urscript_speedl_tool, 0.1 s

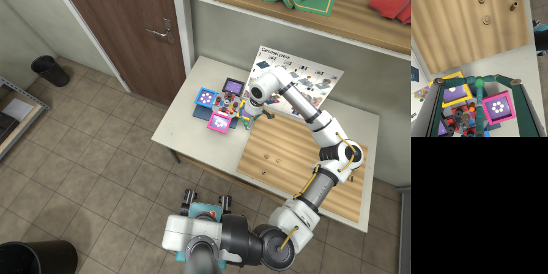R 206 830 394, 0 100 -1, -95 0 -33, 21, tips 0 -17 198, 15 8 199, -15 9 199. Base. Camera 958, 0 93 36, 100 1 0

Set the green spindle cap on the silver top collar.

speedl(in_tool([-0.281, 0.063, -0.043, 0.00, 0.00, 0.00]), a=5)
rq_move(246)
set_thumb([0.000, 0.000, 0.000])
set_index([0.000, 0.000, 0.000])
set_middle([0.000, 0.000, 0.000])
set_base([0.000, 0.000, 0.00])
